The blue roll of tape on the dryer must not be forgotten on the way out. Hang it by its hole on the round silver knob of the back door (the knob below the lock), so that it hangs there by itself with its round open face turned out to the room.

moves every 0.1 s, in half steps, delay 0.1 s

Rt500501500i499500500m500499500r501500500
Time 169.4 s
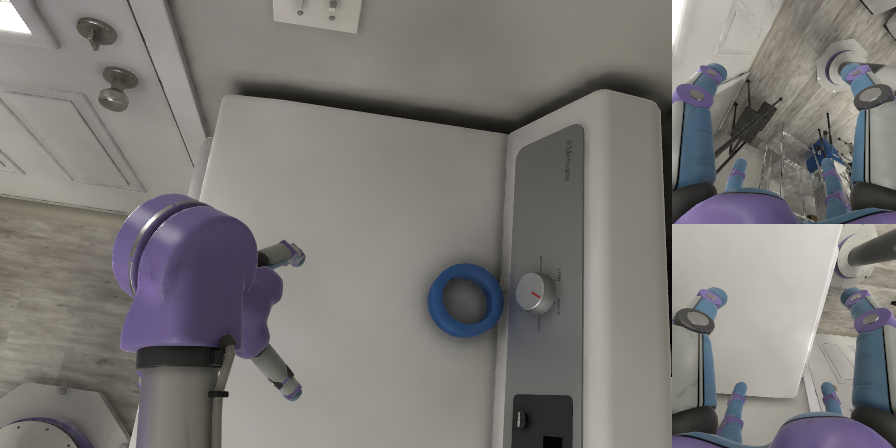C571 R477678280500600500430500572195t500390679i609500679m500609679r391500679 L261678353500600500595500468195t500610679i610500679m500390679r390500679

R507500508504500502500t500505500i495500500m500495500r505500500
R518502522511500507500
R537504543523502515500t500504500i496500500m500496500r504500500
R558504563534504522500t500503500i496500500m500496500r504500500
R572506576543504526500t500503500i496500500m500496500r504500500
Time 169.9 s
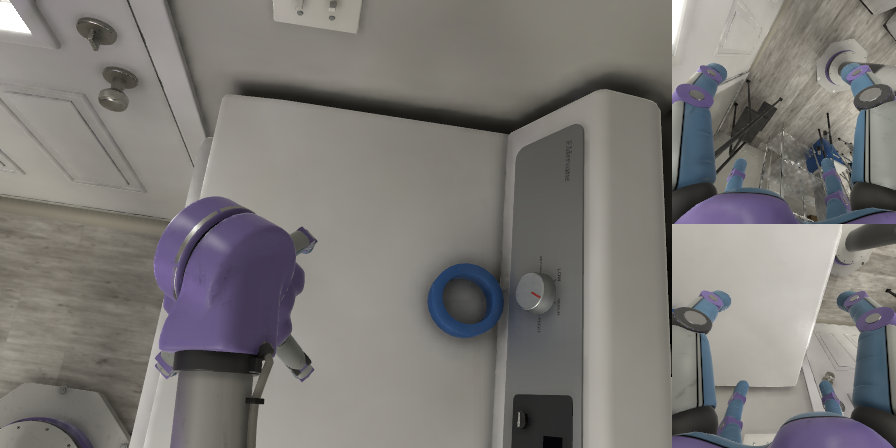C571 R482678287492599511431486571188t500396679i604500679m500604679r396500679 L261678353500600500595500468195t500610679i610500679m500390679r390500679

R576508583550506526500t500503500
R577508580554508524500t500501500i501500500m500501500r499500500
R575508576556510520500t500504502i492500502m500492502r508500502
R572508571558512519500t500500499i500500499m500500499r499500500
R569508566557516518500t500505501i491500502m500491502r509500502
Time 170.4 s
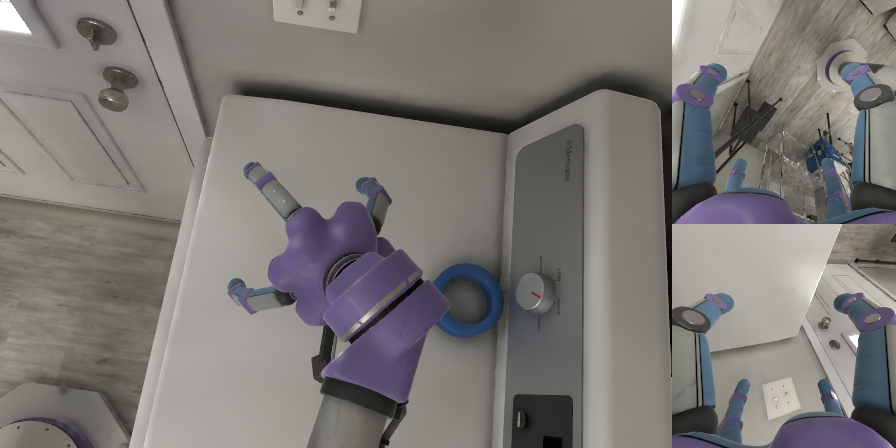C571 R502679310473577558445438556176t500401680i597500680m500597680r403500680 L261678353500600500595500468195t500610679i610500679m500390679r390500679

R560508555550516515500t500499499i502500499m500502499r498500499
R543506546540514509500i503500499m500503499
R534504538534514506500r495500498
R532502530532514507500
R531504526529514506500
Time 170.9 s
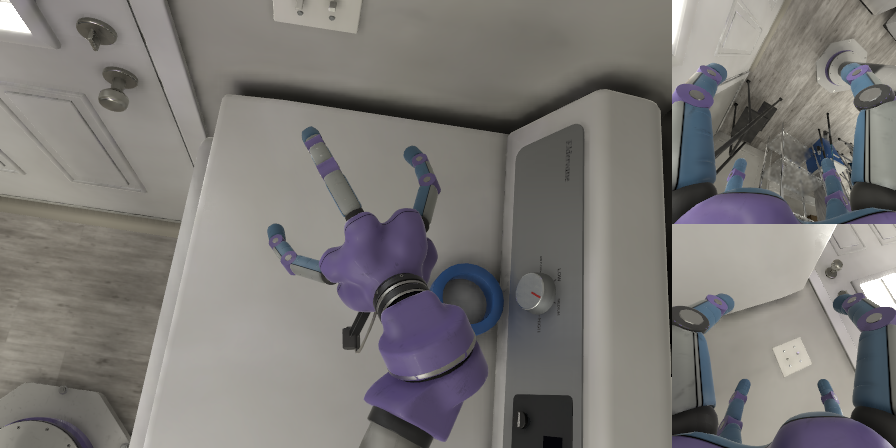C571 R513680321474551582457418538179t500400679i599500679m500599679r401500679 L261678353500600500595500468195t500610679i610500679m500390679r390500679

R530506524526516505500
R526504520525516504500
R525504518525516504500
R528504520528522504500
R534504526532528507500
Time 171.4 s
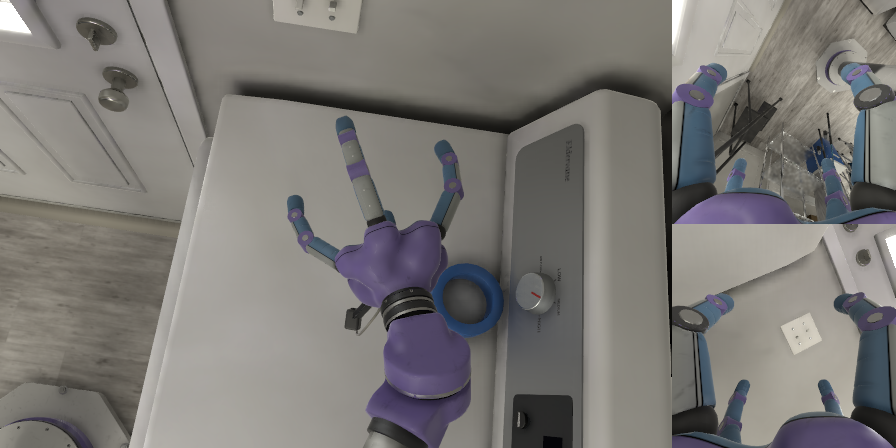C571 R520680327484529594465409522180t500400679i600500679m500600679r400500679 L261678353500600500595500468195t500610679i610500679m500390679r390500679

R538506529532534507500
R540504532532542507500
R541504534526548505500
R539502531517552506500
R533502525509552507500
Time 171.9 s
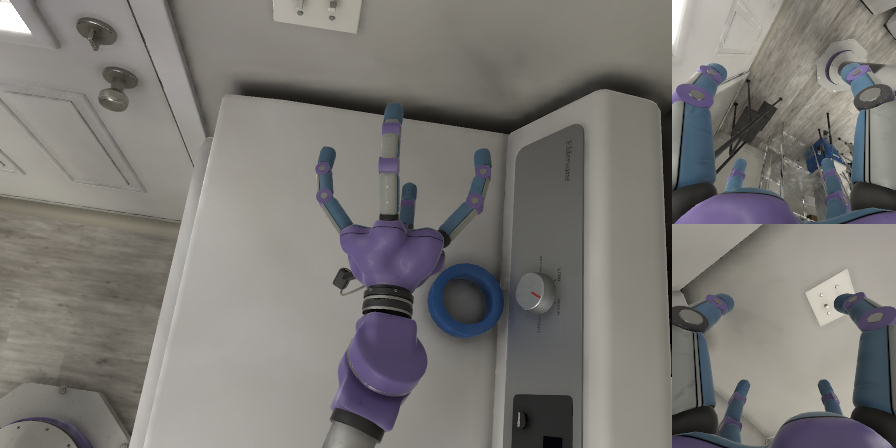C571 R533680335523503597476403509180t500400679i600500679m500600679r400500679 L261678353500600500595500468195t500610679i610500679m500390679r390500679

R527502514501552506500
R524498505498552508500
R521496497494548513500
R518498487487546517500
R516500479481542523500
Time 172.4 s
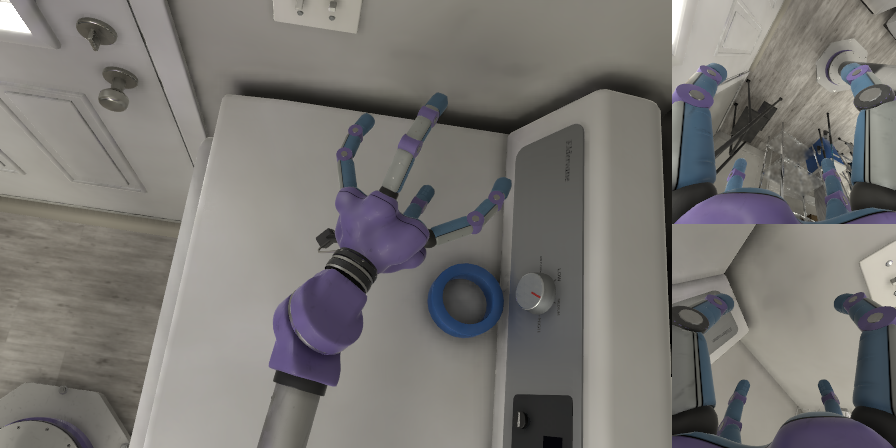C571 R541681335558510581490402519180t500400679i600500679m500600679r400500679 L261678353500600500595500468195t500610679i610500679m500390679r390500679

R515504475477538528500
R517506469473532530500
R516508465471528533500
R515514459468526537500
R515520459467522538500
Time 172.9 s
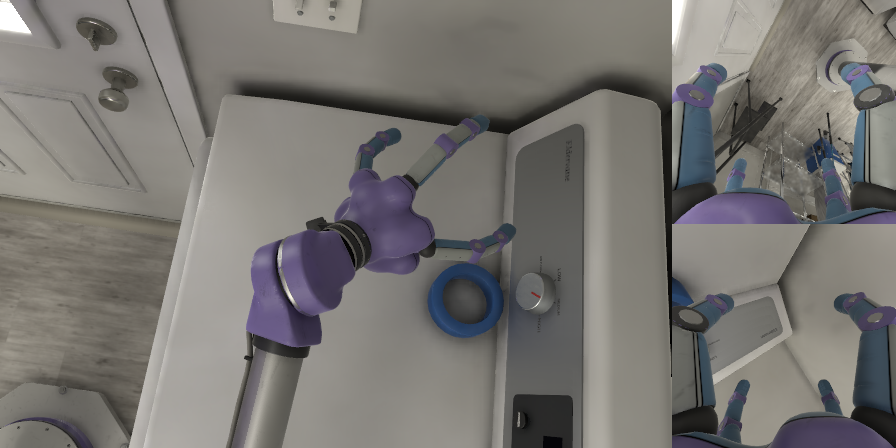C571 R546684326572543555523411540180t500400679i600500679m500600679r400500679 L261678353500600500595500468195t500610679i610500679m500390679r390500679

R516526456468518540500
R519532454469516542500
R521538453469514542500
R521546453470514543500
R521550453471512542500
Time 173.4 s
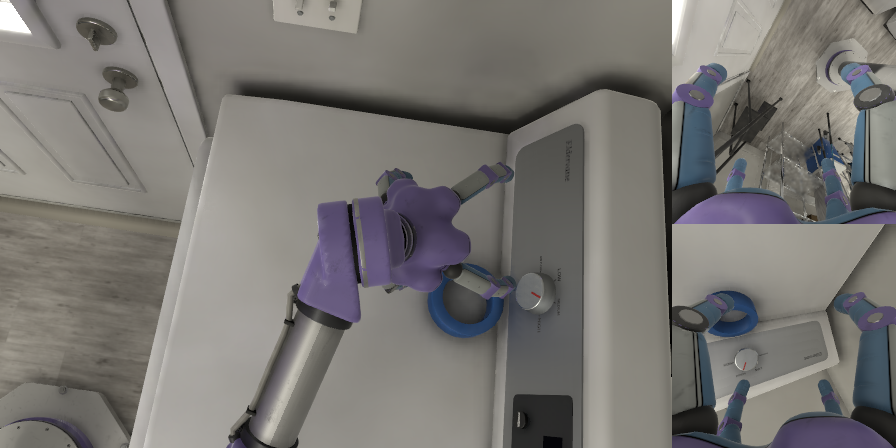C571 R550695313555579528558440556180t500400679i600500679m500600679r400500679 L261678353500600500595500468195t500610679i610500679m500390679r390500679

R522552455473510541500
R522554459475508540500
R519550466478506538500
R513542471483506531500
R508532479489504520500
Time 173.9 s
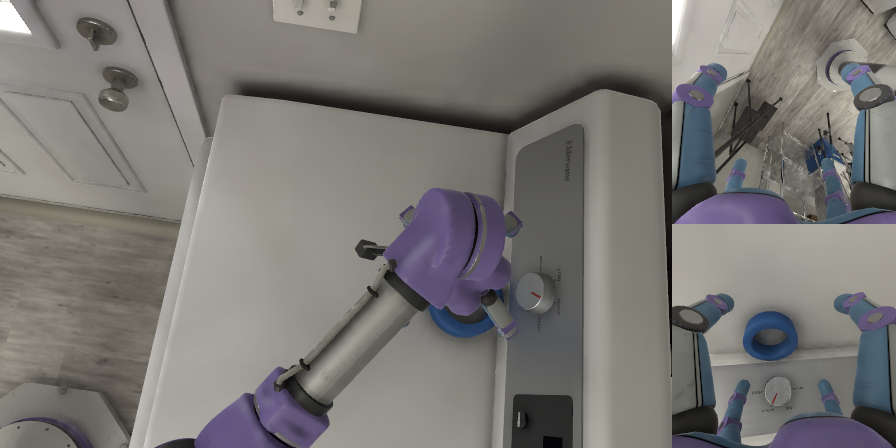C571 R554709301522597507577478561180t500400679i600500679m500600679r400500679 L261678353500600500595500468195t500610679i610500679m500390679r390500679

R505520488493502511500
R503510494495502508500
R502504496
hold
hold
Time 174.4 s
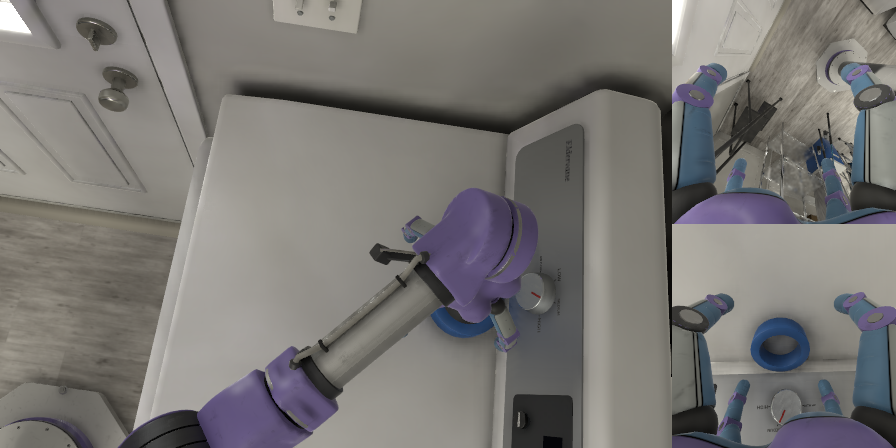C571 R554713299513599502579488560180t500400679i600500679m500600679r400500679 L261678353500600500595500468195t500610679i610500679m500390679r390500679

hold
R503512498t500510500i492500500m500491500r509500500
R508526493499502498500t500513500i488500500m500488500r512500500
R509540492i488500500m500488500r512500500
R509542495t500506500i488500500m500488500r512500500
R507536496i488500500m500488500r512500500
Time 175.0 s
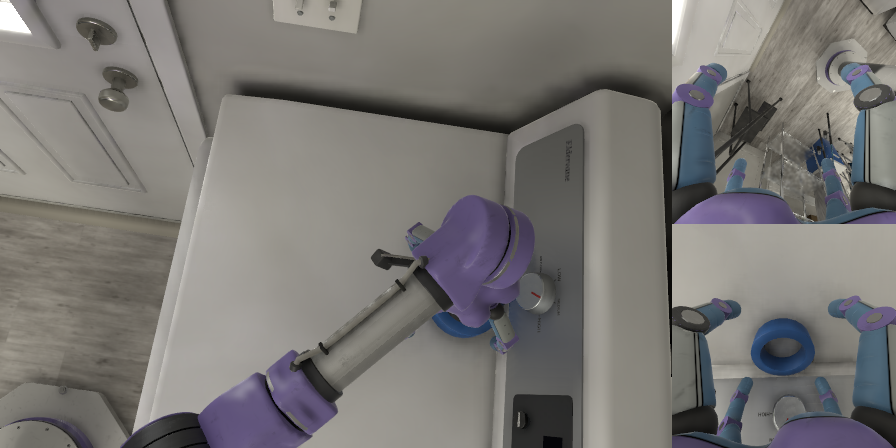C571 R556720297514599501580488559156t500412679i588500679m500588679r412500679 L261678353500600500595500468195t500610679i610500679m500390679r390500679

R507526496t500504500i488500500m500488500r512500500
R508512498t500506500i488500500m500488500r512500500
R507504500t500508500i488500500m500488500r512500500
R507502500t500509500i488500500m500488500r512500500
R507502500t500509500i488500500m500501500r500500501
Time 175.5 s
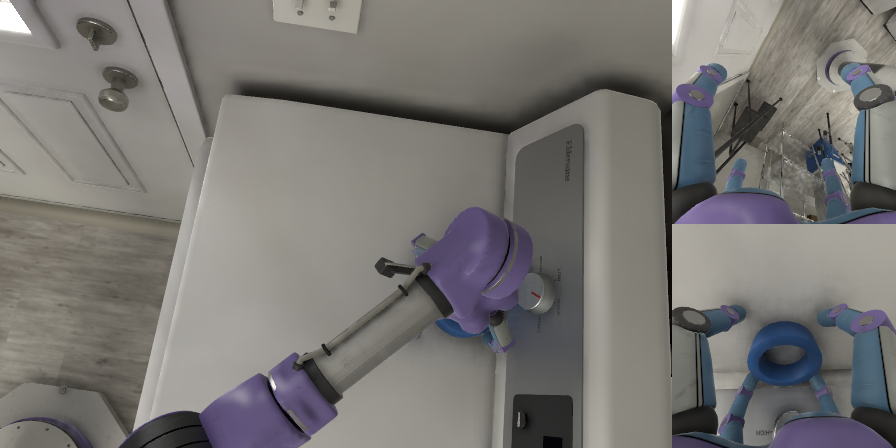C571 R558724297514599501580488559133t500420679i572500679m500572679r428500679 L261678353500600500595500468195t500610679i610500679m500390679r390500679

R509500499t500509500i488500500r498501500
R506500499t500511500i489500500
R506500499t500512500i495500500
R506500499t500512500i501500500r499500500
R506500499t500500499i498500500m500498500r502500500
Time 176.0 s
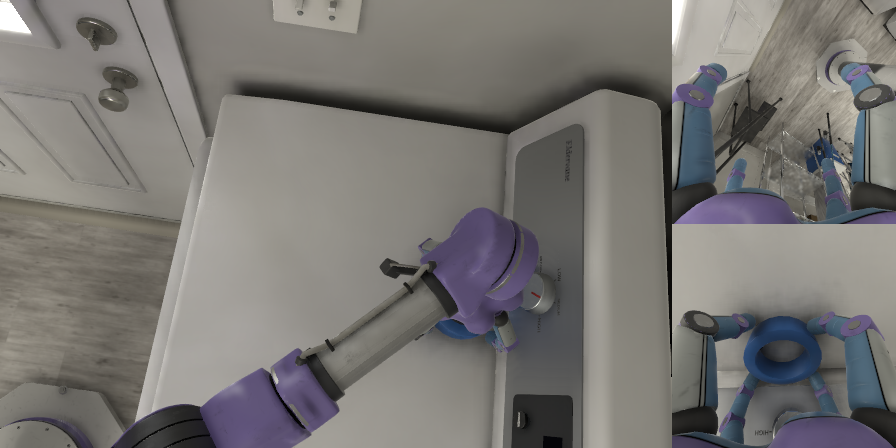C571 R560724297514599501579488560117t500436679i556500679m500573679r428500679 L261678353500600500595500468195t500610679i610500679m500390679r390500679

R504500500t500504498i489500497m500488499r512500499
Rt500514496i473500493m500472496r528500496
Rt500524494i464500487m500463492r537500491
Rm500470493
hold
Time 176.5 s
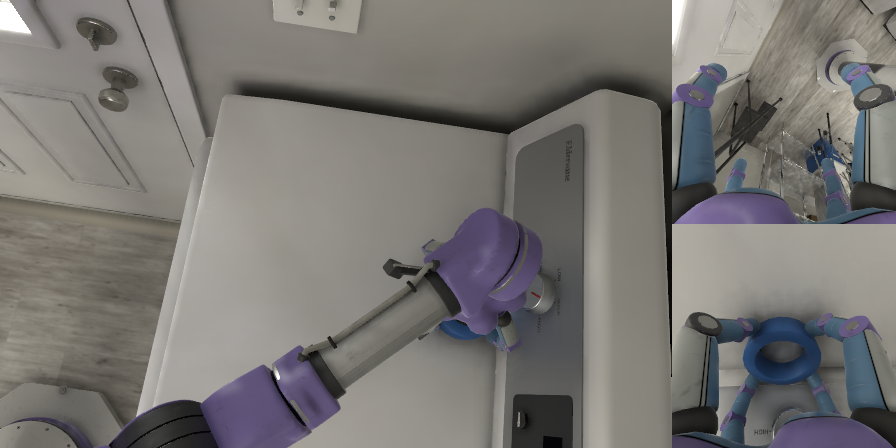C571 R560725296514599501579488560101t500442678i553500678m500563678r433500679 L261678353500600500595500468195t500610679i610500679m500390679r390500679

R500496500
R496486500
R487474501r535500491
R482468501
R478466502
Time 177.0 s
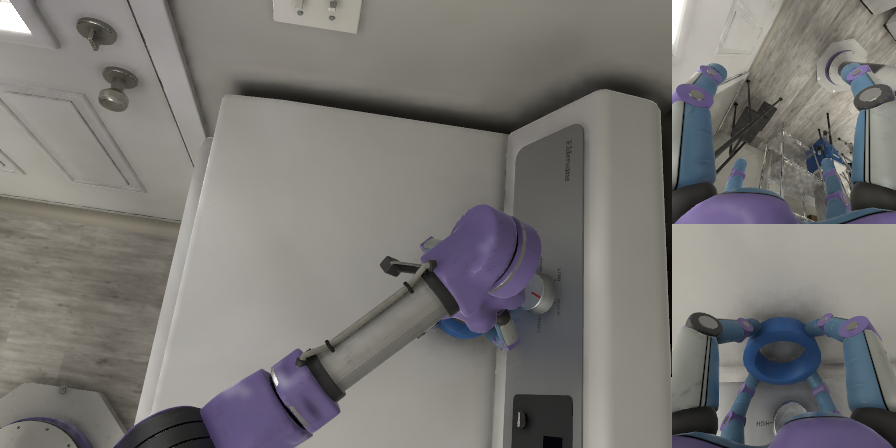C571 R558720297515599501579488559101t500442678i553500678m500563678r433500679 L261678353500600500595500468195t500610679i610500679m500390679r390500679

R467460503
R455454503
R456458500
R463466501
R478480502
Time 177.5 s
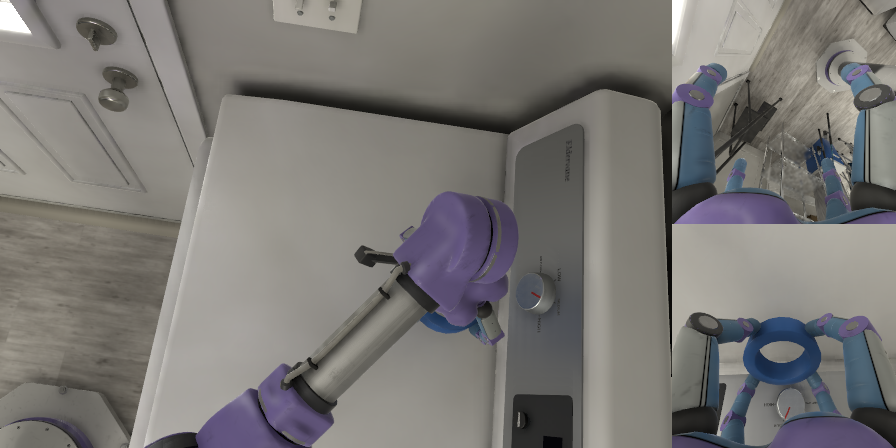C571 R549711297515599501579487559101t500442678i553500678m500563678r433500679 L261678353500600500595500468195t500610679i610500679m500390679r390500679

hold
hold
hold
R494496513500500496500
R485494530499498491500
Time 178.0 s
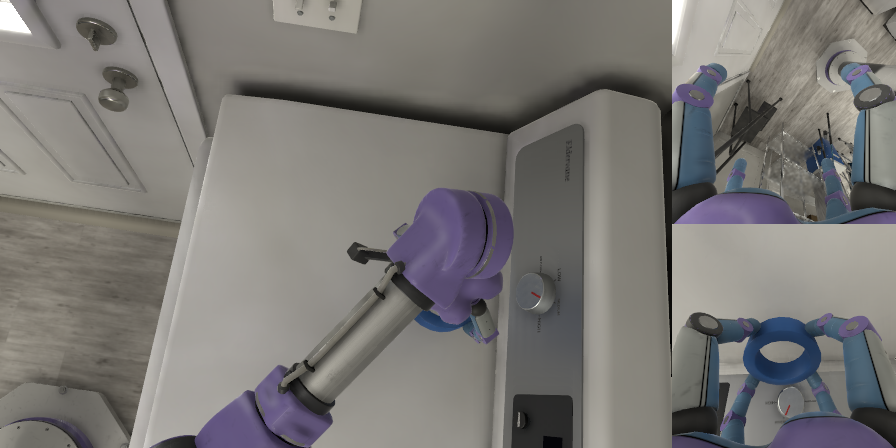C571 R547709297515599501579488559101t500442678i553500678m500563678r433500679 L261678353500600500595500468195t500610679i610500679m500390679r390500679

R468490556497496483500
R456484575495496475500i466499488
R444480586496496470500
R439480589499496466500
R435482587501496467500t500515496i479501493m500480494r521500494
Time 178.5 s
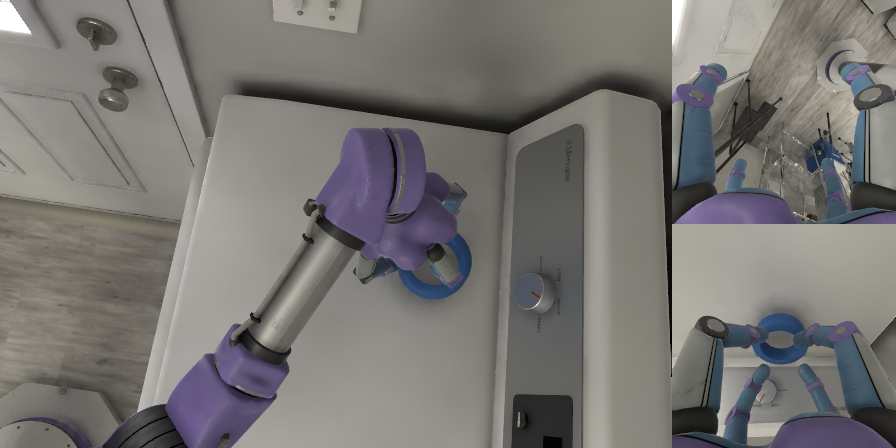C571 R536704317538593500572471563056t500462673i523499668m500537672r465500671 L261678353500600500595500468195t500610679i610500679m500390679r390500679

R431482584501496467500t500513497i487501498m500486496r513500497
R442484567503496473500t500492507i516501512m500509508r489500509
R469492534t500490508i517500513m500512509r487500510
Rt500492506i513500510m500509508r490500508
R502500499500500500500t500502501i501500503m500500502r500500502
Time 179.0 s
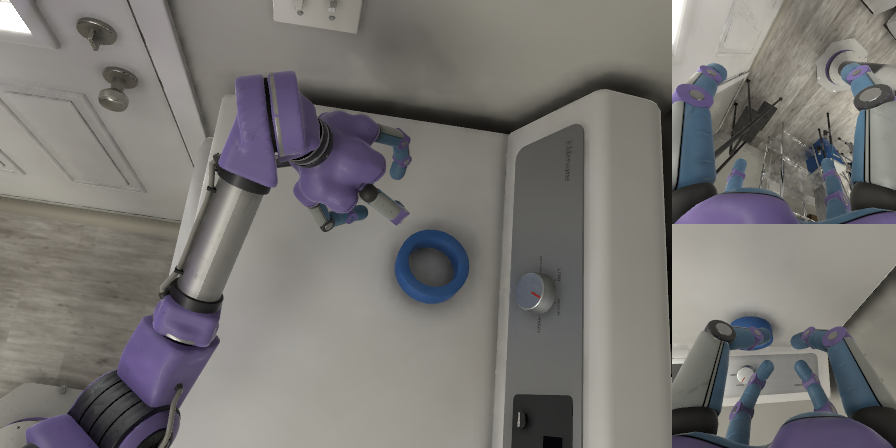C571 R526701330554584502564458564059t500460679i530500678m500539678r461500678 L261678353500600500595500468195t500610679i610500679m500390679r390500679

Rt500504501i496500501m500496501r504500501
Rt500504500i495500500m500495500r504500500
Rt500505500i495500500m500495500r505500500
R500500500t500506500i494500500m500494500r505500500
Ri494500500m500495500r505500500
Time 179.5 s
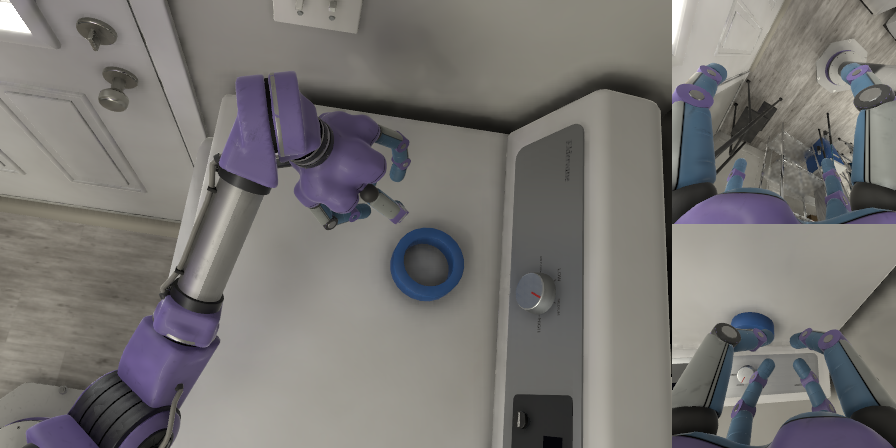C571 R525701330554584502564458564045t500468679i524500679m500532679r467500679 L261678353500600500595500468195t500610679i610500679m500390679r390500679

Rt500505500i494500500m500495500r505500500
Rt500497500i507500500m500503500r497500500
Rt500484500i526500500m500517500r484500500
R500498500t500477500i537500500m500529500r472500500
Rt500465500i540500500m500535500r465500500
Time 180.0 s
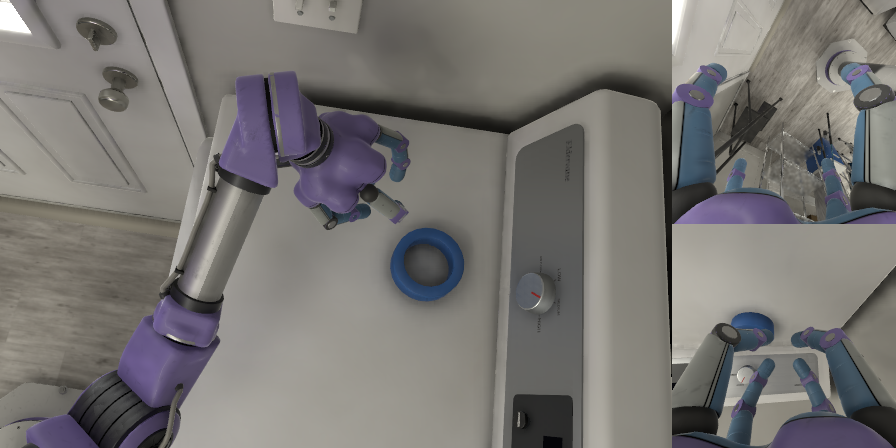C571 R525701330554584502564458564067t500456679i540500679m500543679r457500679 L261678353500600500595500468195t500610679i610500679m500390679r390500679

Rt500462500i540500500m500539500r461500500
Rt500462499i539500499m500538499r462500499
Rm500526499r474500499
hold
hold
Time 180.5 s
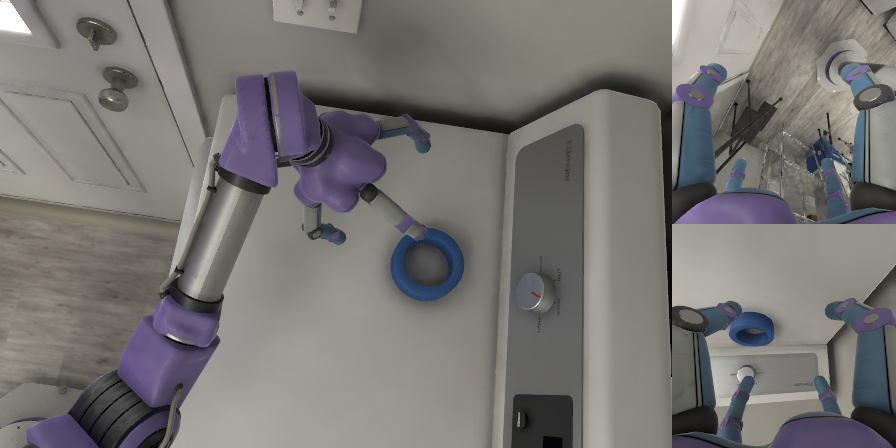C571 R525700330554584502564458564161t500409679i590500679m500590679r410500679 L261678353500600500595500468195t500610679i610500679m500390679r390500679

hold
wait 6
R500498500
hold
hold
hold
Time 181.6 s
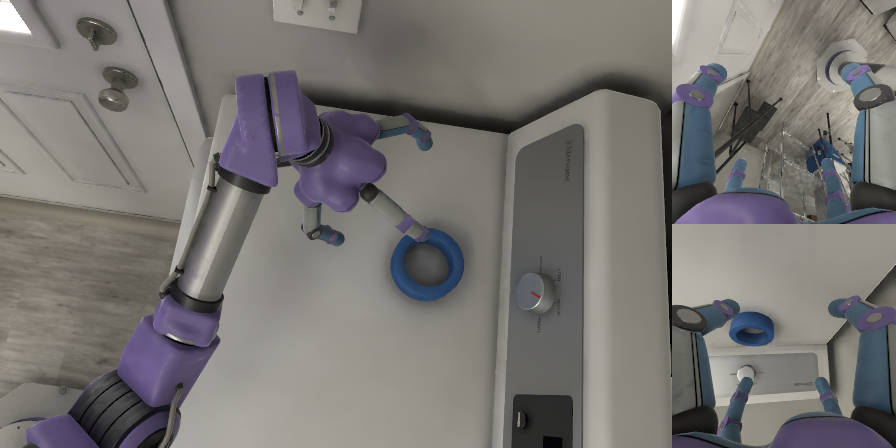C571 R525700330554584502564458564163t500409678i591500679m500591679r409500679 L261678353500600500595500468195t500610679i610500679m500390679r390500679

R509504492500500504500t500492500i508500500m500508500r491500500
R520510483501502509500
R537520469499502519500m500507500r493500500
R549528457500502528500t500498500r498500500
R560530448502504531500i501500500
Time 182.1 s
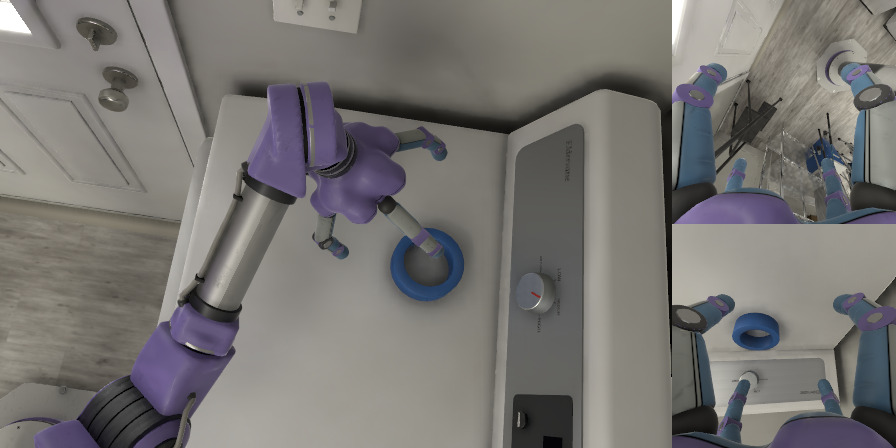C571 R531703326545589501569464563179t500401678i599500679m500599679r400500679 L260678353500600500595500468195t500610679i610500679m500390679r390500679

R563530445503504533500
R562532447502504531500
R558530452501504530500
R541522464502502522500
R525512476501500513500
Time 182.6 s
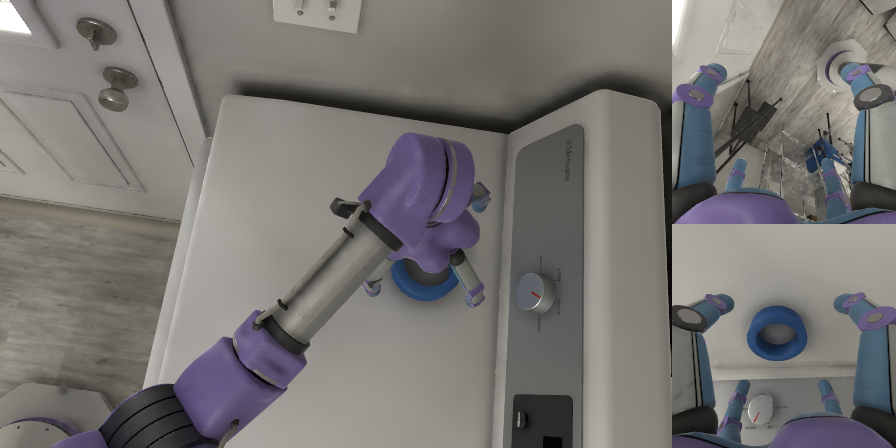C571 R546712312516599501579486560180t500400678i600500679m500600679r400500679 L261678353500600500595500468195t500610679i610500679m500390679r390500679

R512506488500500504500
hold
hold
hold
R501514502t500513500i488500500m500488500r512500500
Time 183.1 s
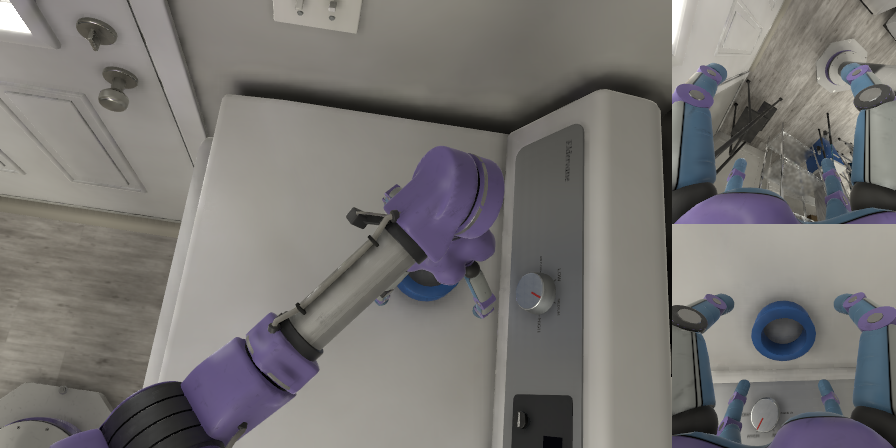C571 R547713310514599502579488560180t500400678i600500679m500600679r400500679 L261678353500600500595500468195t500610679i610500679m500390679r390500679

R501528502
R500542500i488500500m500488500r512500500
R500544500t500504500i488500500m500488500r512500500
R501536502t500503500i488500500m500488500r512500500
R501526502t500504500i488500500m500488500r512500500
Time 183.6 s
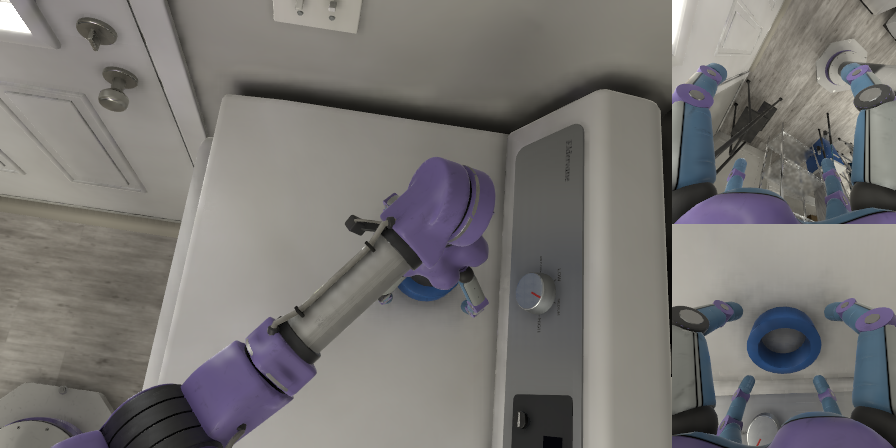C571 R548722310514599501579488560149t500414679i583500679m500583679r417500679 L261678353500600500595500468195t500610679i610500679m500390679r390500679

R500514500t500507500i488500500m500488500r512500500
Rt500509500i488500500m500488500r512500500
Rt500509500i488500500m500488500r512500500
R500500500t500509500i488500500m500488500r512500500
R500502500t500511500i488500500m500488500r512500500
